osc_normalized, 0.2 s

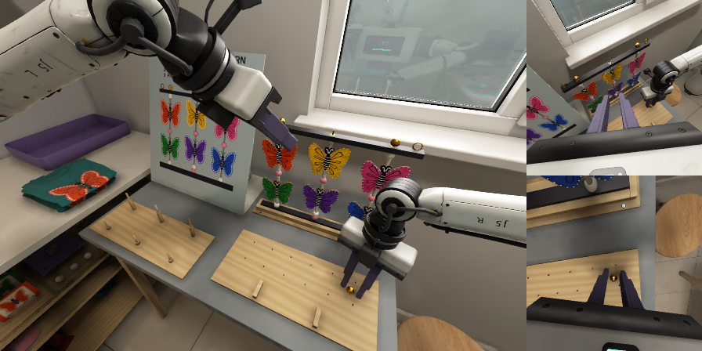R 446 -115 742, -11 6 -99, -46 -89 0, 26. L 496 80 1072, 56 -41 -72, -60 -80 0, 23. Base. Camera 154 23 1252, 77 21 -60, 26 -96 0

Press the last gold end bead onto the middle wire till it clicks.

[0.000, 0.000, 0.000, 0.003, 0.007, 0.001, 0.99, 0.000, 0.000, 0.000, 0.000, 0.000, 0.000, 0.65, 0.000, 0.000, 0.000]
